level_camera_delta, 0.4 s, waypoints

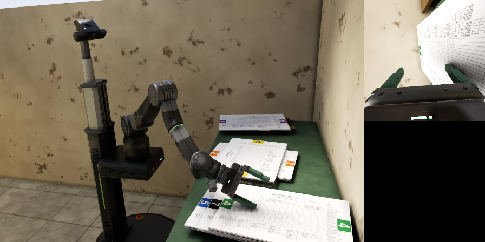R 230 593 926, 86 34 -38, -31 94 14, 110. Base. Camera 1562, -2 33 95, 100 6 0

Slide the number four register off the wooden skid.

R445505525
